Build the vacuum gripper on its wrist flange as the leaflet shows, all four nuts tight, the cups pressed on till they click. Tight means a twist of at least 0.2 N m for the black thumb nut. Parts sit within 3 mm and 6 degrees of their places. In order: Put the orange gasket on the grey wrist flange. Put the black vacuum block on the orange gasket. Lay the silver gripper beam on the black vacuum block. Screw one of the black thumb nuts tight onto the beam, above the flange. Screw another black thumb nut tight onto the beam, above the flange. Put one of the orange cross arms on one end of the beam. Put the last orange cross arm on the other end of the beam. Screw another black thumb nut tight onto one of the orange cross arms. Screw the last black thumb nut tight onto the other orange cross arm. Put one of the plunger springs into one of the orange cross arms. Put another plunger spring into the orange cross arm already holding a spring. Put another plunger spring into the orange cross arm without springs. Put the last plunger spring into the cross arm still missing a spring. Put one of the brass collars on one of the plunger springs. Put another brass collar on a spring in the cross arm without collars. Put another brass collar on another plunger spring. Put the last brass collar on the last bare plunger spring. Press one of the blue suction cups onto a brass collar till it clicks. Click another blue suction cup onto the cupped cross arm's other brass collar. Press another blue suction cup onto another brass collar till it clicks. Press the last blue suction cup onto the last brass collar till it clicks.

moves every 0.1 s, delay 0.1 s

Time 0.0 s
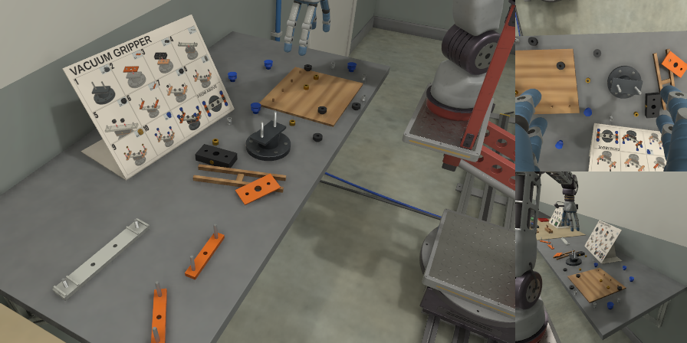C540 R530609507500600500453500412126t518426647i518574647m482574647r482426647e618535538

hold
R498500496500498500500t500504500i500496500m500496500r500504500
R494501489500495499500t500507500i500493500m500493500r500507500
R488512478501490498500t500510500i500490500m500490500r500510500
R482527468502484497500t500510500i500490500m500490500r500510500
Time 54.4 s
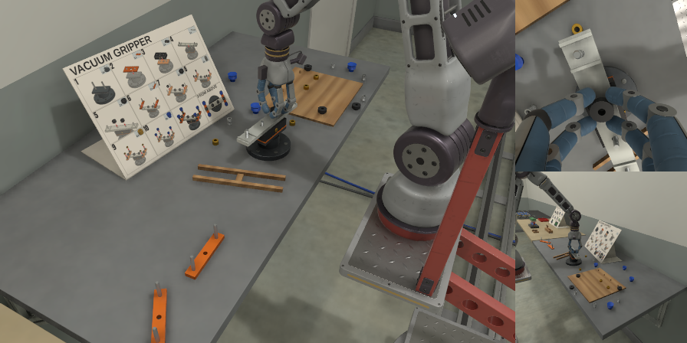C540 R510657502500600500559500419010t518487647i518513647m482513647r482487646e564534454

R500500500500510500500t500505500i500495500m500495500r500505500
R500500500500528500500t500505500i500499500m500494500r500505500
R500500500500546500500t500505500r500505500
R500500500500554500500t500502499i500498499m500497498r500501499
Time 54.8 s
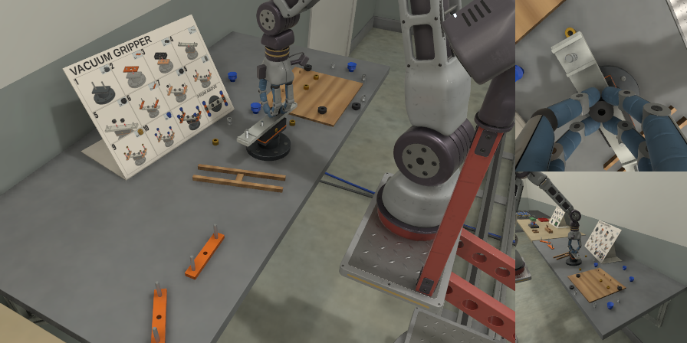C540 R510657502500600500541500409000t518492647i518508647m482509647r482492647e564534454

R500500500500556500500t500507496i500488495m500489494r500509495
R499500500500557500500t500512493i500481491m500481490r500517491
R499500500500557500500t500516491i500477488m500476487r500521488
R499500500500557500500
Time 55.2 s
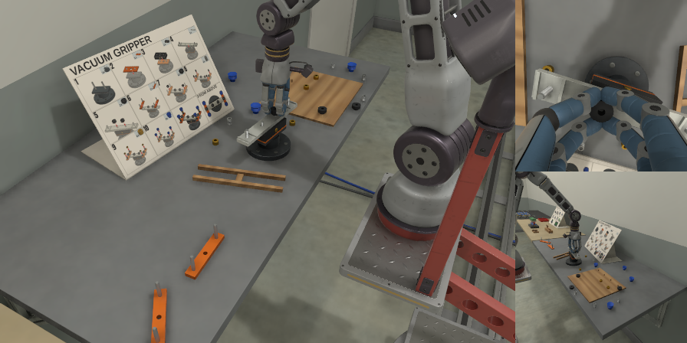C540 R510658502500600500463500407000t519494646i518506646m482506646r482494645e564534454

R500499500500557500500
R500499501500557500500
R500500501500556500500
R500499500500556500500
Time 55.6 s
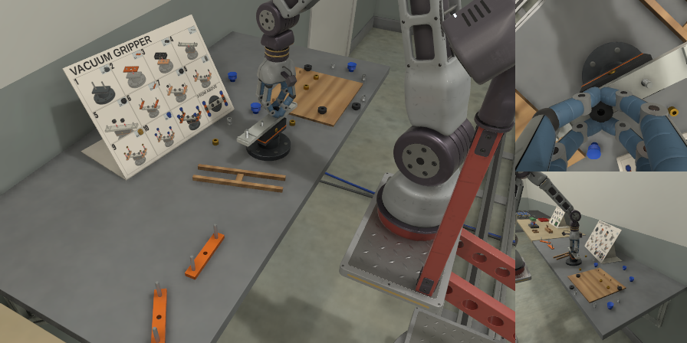C540 R510658502500600500410500456000t519495646i518505646m482505646r482495645e564534454

R500499500500557500500
R500499500500557500500r500517491
R500499500500557500500
R500499500500557500500
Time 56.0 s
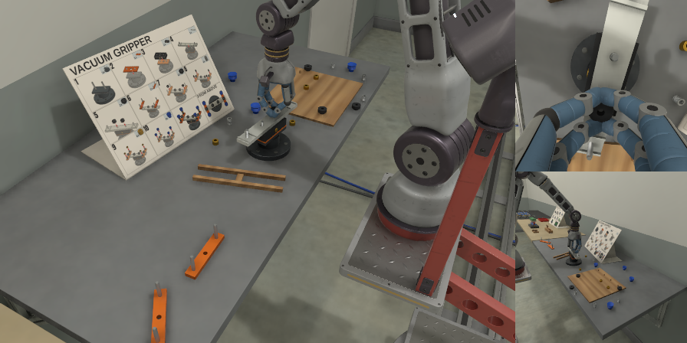C540 R510658502500600500407501536000t519497645i518503645m482503645r482497644e564534454

R500499500500557500500t499511495i500484491m500483491r500516492
R500499500501556500500t499513493i500481489m500481489r500518490
R500499500501556500500
R500500500500557500500m500480488
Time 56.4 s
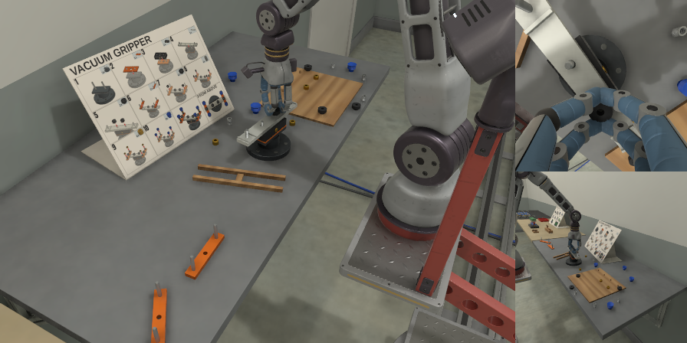C540 R510658502500600500473500596000t519496645i518502645m482503646r482497645e564534454

R499499500500557500500
R499499500500557500500
R499499500500557501500
R499499500501557500500
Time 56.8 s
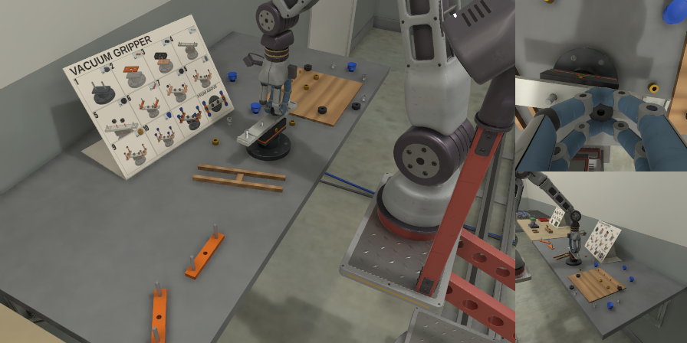C540 R510658502501600499553500585000t519496645i518502645m482503646r482497644e564534454

R499499500501557500500
R499499500500556500500
R500499501500557500500
R500500501500557500500
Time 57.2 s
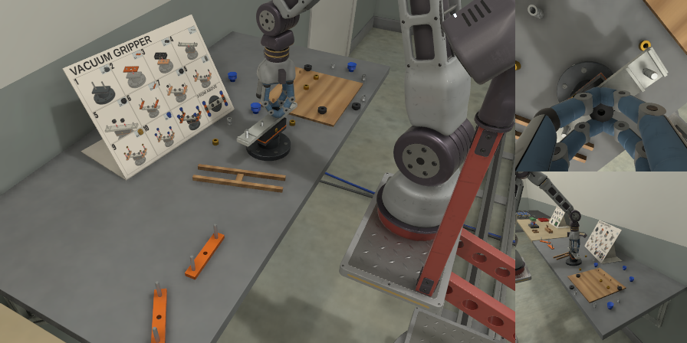C540 R510658502500600500596500529000t519497645i518503645m482504646r482498644e564534454

R500499500500553500500
R500499500500534500500
hold
Rt500509496i500487494m500485493r500511495
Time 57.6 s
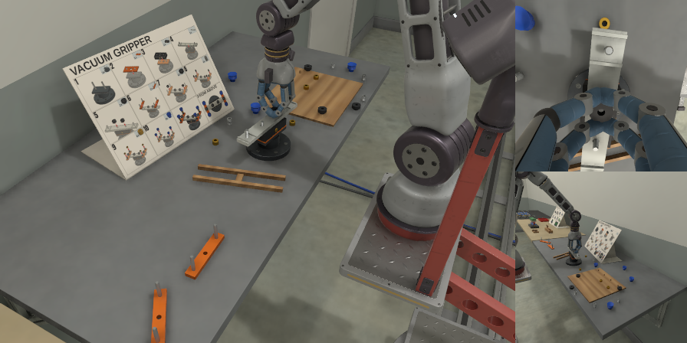C540 R510658502500600499587499451000t519497645i518503645m482504646r482498644e564534454

Rt500510495i500485492m500483491r500513493
Rt499509496i500487493m500486492r500511494
Rm500485492r500512494
Rt499508496i500488494m500487493r500510495
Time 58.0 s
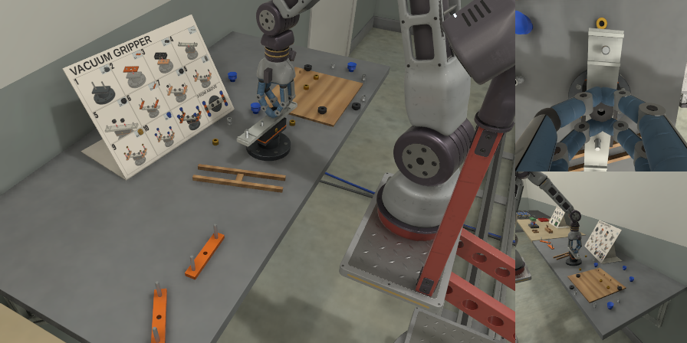C540 R510658502500600499586499450000t519497645i518503646m482503646r482497645e564534454

R500500500500499500500t499501498i500497497m500496497r500502498
R500500500500486500500t499493500i500506500m500506500r500493501
R499499500500465500500t499490501i500510501m500510501r500490502
R499499501500449500500t499489502i500510502m500511502r500489502
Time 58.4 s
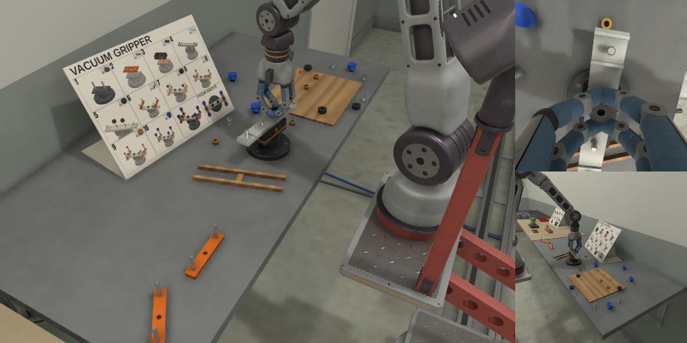C540 R510658502500600499593500463000t519495645i518506645m482504645r482495645e564534454

R500500500500443500500t500491502i500509502m500511502r500491502
R501500500500443500500t500498501m500509502r500497501
R501500500500443500500i500501500m500505501
R501500500500443500500t500502500i500498500m500499500r500502500
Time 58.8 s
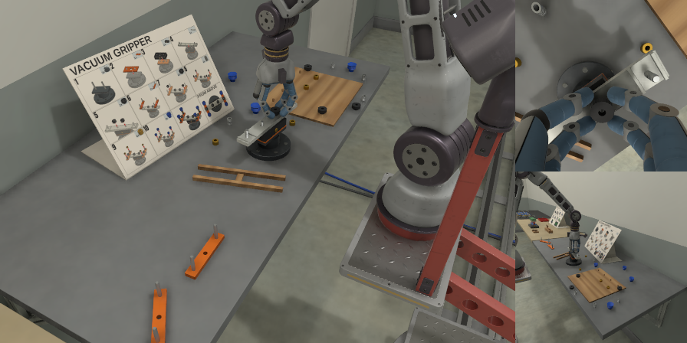C540 R510658502500600500591500542014t518485647i518515647m482516647r482485647e564534454

R500500500500443500500m500497500
R500500500500443500500
R500500500500442500500
R500500500500443500500
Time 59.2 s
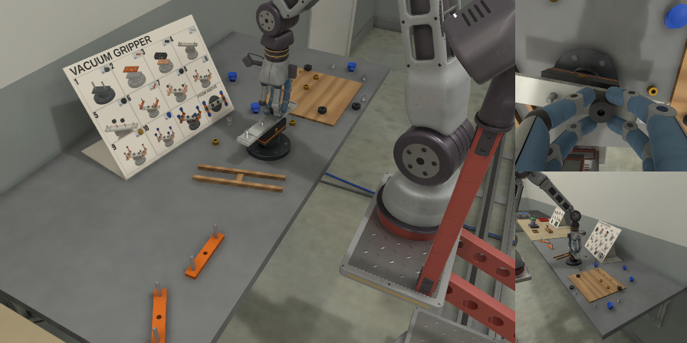C540 R510658502500600500539500592011t518487647i518513647m482514647r482487647e564534454

R500500500499443500500
R500500500499443500500
R500500500500443500500
R500500500500443500500
